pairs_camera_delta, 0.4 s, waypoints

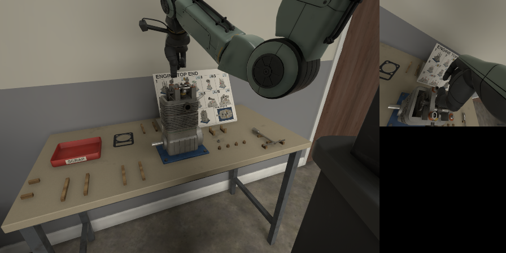R -60 -186 728, 1 89 47, -8 -46 88, 12, tips 22 34 129, 23 78 131, 8 52 89, -14 48 79. Base. Camera 1218, -1 -90 -45

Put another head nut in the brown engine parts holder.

position x=-4 y=+22 z=-2 rotation rx=-1.1 ry=+3.1 rz=+1.4 grip=-1 thumb thumb_x=+0 thumb_y=+0 thumb_z=+0 index index_x=+0 index_y=+0 index_z=+0 middle middle_x=+0 middle_y=+0 middle_z=+0 ring ring_x=+0 ring_y=+0 ring_z=+0 | base forward=+0 left=+0 turn_left=+0.0
